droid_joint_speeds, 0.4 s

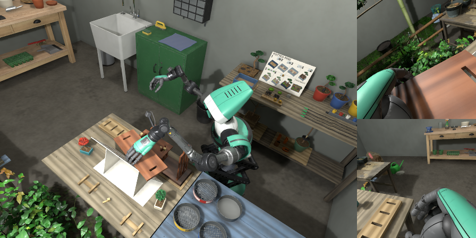R joints 84 65 -18 117 64 -98 90, 552 -303 1118, 49 48 -73, 71 -70 2, 29, tips 15 25 124, 21 69 125, 4 69 126, -12 70 122, -28 72 109. L joints 127 30 -54 54 54 -102 46, 683 281 1171, 12 -20 -97, -87 -49 0, 96, tips 15 19 119, 21 -112 120, 4 -111 122, -12 -111 119, -33 -110 98. Torso joints 120. Base. Camera 688 1008 2112, -18 -70 -69, -98 17 9

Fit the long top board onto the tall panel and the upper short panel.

[0.00, 0.00, 0.00, 0.00, 0.00, 0.00, 0.00, 0.69, 0.000, 0.000, 0.000, 0.000, 0.000, 0.000, 0.000, 0.000, 0.000, 0.000, 0.000, 0.000, 0.000, 0.000, 0.000, 0.00, 0.00, 0.00, -0.01, 0.00, 0.00, 0.00, 0.00, 0.000, 0.000, 0.000, 0.000, 0.000, 0.000, 0.000, 0.000, 0.000, 0.000, 0.000, 0.000, 0.000, 0.000, 0.000, 0.000, -0.023, -0.131, 0.330]
